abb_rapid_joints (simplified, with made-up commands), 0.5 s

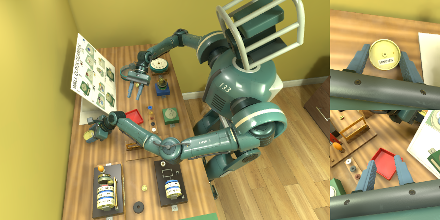R joints 31 65 -36 119 -88 46 -27, 456 -173 117, 40 71 -57, 87 -49 0, 36. L joints 69 -2 -83 50 -150 51 59, 687 -47 18, 72 -12 -68, -16 -99 1, 57. Torso joints 393. Base. Camera 448 543 912, -13 -60 -79, -98 18 2
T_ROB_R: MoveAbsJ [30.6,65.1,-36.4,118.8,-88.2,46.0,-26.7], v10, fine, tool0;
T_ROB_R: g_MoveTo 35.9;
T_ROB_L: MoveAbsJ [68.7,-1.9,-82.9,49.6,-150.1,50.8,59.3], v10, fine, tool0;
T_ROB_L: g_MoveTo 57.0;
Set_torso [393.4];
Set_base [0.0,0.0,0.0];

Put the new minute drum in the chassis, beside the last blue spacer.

T_ROB_R: MoveAbsJ [30.6,65.1,-36.4,118.8,-88.3,46.1,-26.6], v10, fine, tool0;
T_ROB_L: MoveAbsJ [72.6,5.6,-77.3,65.3,-143.1,65.8,63.3], v150, fine, tool0;
T_ROB_L: g_MoveTo 51.8;
Set_base [-0.1,0.0,0.0];
